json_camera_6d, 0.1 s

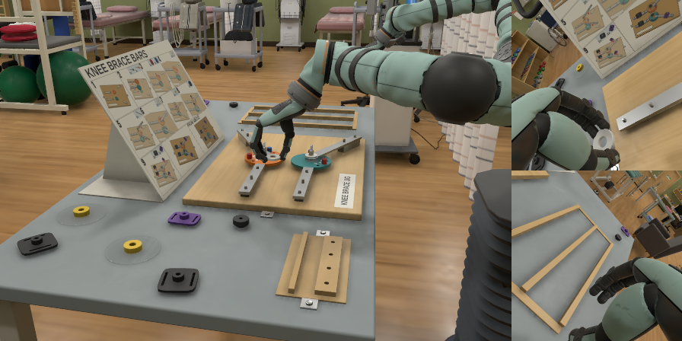R 334 -286 1541, 1 93 37, -98 -7 21, 42, tips 13 12 105, 18 67 105, 3 67 105. L 33 -29 956, 0 93 37, 100 -4 9, 21, tips 13 -22 104, 21 -55 105, 5 -56 105. Base. Camera 432, -1 -93 -37
{"right": {"position": [0.334, -0.286, 1.541], "rotation": [-0.219, 0.365, -0.905, -0.976, -0.070, 0.208], "gripper": 0.042, "thumb": [0.013, 0.012, 0.105], "index": [0.018, 0.067, 0.105], "middle": [0.003, 0.067, 0.105]}, "left": {"position": [0.033, -0.029, 0.956], "rotation": [-0.096, -0.370, 0.924, 0.995, -0.035, 0.089], "gripper": 0.021, "thumb": [0.013, -0.022, 0.104], "index": [0.021, -0.055, 0.105], "middle": [0.005, -0.056, 0.105]}, "base": [0.000, 0.000, 0.000]}

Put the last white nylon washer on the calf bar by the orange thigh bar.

{"right": {"position": [0.334, -0.286, 1.542], "rotation": [-0.219, 0.364, -0.905, -0.976, -0.071, 0.208], "gripper": 0.042, "thumb": [0.013, 0.012, 0.105], "index": [0.018, 0.066, 0.105], "middle": [0.003, 0.067, 0.105]}, "left": {"position": [0.031, -0.047, 1.003], "rotation": [-0.148, -0.370, 0.917, 0.989, -0.056, 0.138], "gripper": 0.006, "thumb": [0.014, -0.031, 0.102], "index": [0.020, -0.051, 0.104], "middle": [0.005, -0.051, 0.103]}, "base": [0.000, 0.000, 0.000]}
